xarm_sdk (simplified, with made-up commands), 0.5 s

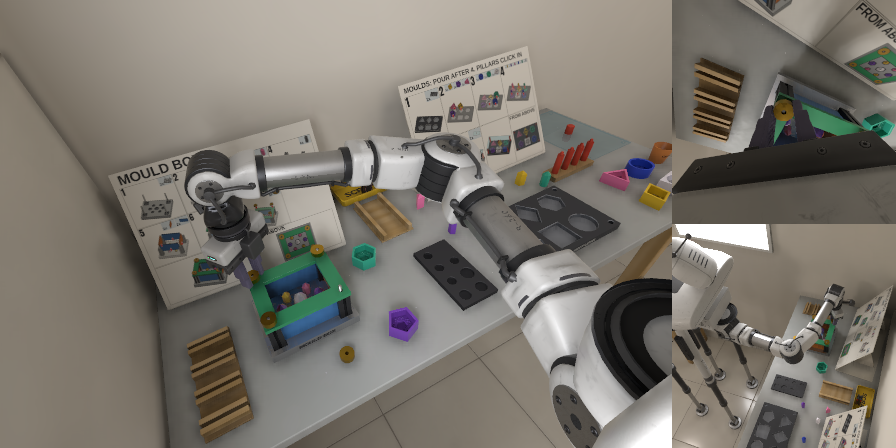R 702 273 107, 0 0 -100, 60 -80 0, 25. Base. Camera 237 259 597, 70 -25 -67, -43 -90 -11
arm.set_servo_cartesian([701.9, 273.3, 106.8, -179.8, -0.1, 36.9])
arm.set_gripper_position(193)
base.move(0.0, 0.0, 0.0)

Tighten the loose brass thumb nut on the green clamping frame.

arm.set_servo_cartesian([701.7, 273.6, 105.7, -179.8, -0.2, -31.6])
arm.set_gripper_position(2)
base.move(-0.1, 0.0, 0.0)
